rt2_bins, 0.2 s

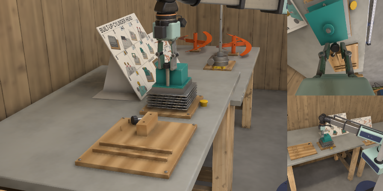R 565 501 149, 0 0 -100, -97 23 0, 31. Base. Camera 209 1633 446, 34 -88 -32, -94 -35 -4

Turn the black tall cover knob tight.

0 128 128 128 128 128 210 173 128 128 128
